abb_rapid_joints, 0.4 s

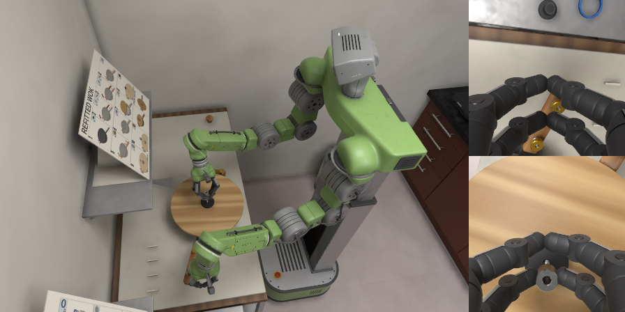R joints -13 -3 83 34 83 -145 66, 504 6 185, -10 38 -92, 97 26 1, 0, tips 18 -8 143, 18 5 142, -18 14 146, -18 -15 146. L joints 18 4 77 39 60 -145 -133, 562 345 205, 15 1 -99, 98 10 15, 0, tips 18 6 146, 18 -7 146, -18 -6 146, -18 7 146. Torso joints 727. Base. Camera 539 723 1327, -12 -62 -78, -99 16 2
T_ROB_R: MoveAbsJ [-13.5,-2.9,82.5,33.6,82.7,-145.0,65.8], vmax, fine, tool0;
T_ROB_R: g_MoveTo 0.0;
T_ROB_R: Set_thumb [18.4,-7.6,143.1];
T_ROB_R: Set_index [18.4,5.2,141.8];
T_ROB_R: Set_middle [-18.4,14.3,145.7];
T_ROB_R: Set_ring [-18.4,-15.1,145.5];
T_ROB_L: MoveAbsJ [18.0,3.6,77.4,39.0,60.2,-145.5,-133.5], vmax, fine, tool0;
T_ROB_L: g_MoveTo 0.0;
T_ROB_L: Set_thumb [18.1,6.4,145.9];
T_ROB_L: Set_index [18.4,-6.6,146.2];
T_ROB_L: Set_middle [-18.4,-6.1,146.1];
T_ROB_L: Set_ring [-18.4,6.9,145.9];
Set_torso [726.9];
Set_base [0.0,0.0,0.0];

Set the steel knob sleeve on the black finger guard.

T_ROB_R: MoveAbsJ [-14.3,-3.0,81.5,34.4,81.6,-143.7,65.4], vmax, fine, tool0;
T_ROB_R: g_MoveTo 2.1;
T_ROB_R: Set_thumb [18.4,-8.6,143.5];
T_ROB_R: Set_index [18.4,6.4,142.9];
T_ROB_R: Set_middle [-18.4,5.0,142.2];
T_ROB_R: Set_ring [-18.4,-6.0,142.9];
T_ROB_L: Set_thumb [18.1,3.5,144.8];
T_ROB_L: Set_index [18.4,-3.2,144.4];
T_ROB_L: Set_middle [-18.4,-3.0,144.1];
T_ROB_L: Set_ring [-18.4,4.0,144.1];
